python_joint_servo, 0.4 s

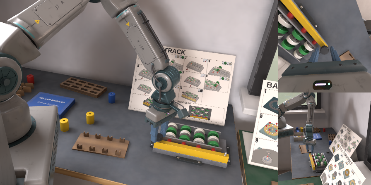R joints 44 58 -45 112 66 41 16, 153 -458 72, 0 0 -100, -55 83 0, 38. Torso joints 599. Base. Camera -526 -219 648, 85 -20 -50, -19 -98 7
arm.servo_j([0.767, 1.010, -0.784, 1.948, 1.145, 0.719, 0.275])
arm.gripper.move(0.038)
torso.move(0.599)
base.move(0.000, 0.000, 0.000)

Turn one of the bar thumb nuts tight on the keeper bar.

arm.servo_j([0.876, 0.934, -0.631, 1.946, 0.986, 0.609, -0.529])
